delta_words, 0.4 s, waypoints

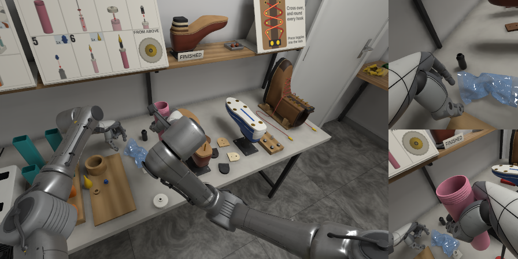R -97 429 479, -69 65 33, 47 4 88, 0, tips 18 43 131, 23 57 132, 6 59 133, -12 72 131. L -274 644 598, 27 96 -7, -27 0 -96, 27, tips 14 -21 134, 17 -81 135, 7 -47 80, -11 -43 71. Base. Camera 713, 5 67 74, 100 -7 0

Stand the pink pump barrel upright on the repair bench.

R right 0t502511497i499494498m500500500r500498499 L up 48 near 25 ccw 8 tipright 1 open 1t500500500i500500500m500500500r500500500 B500500500
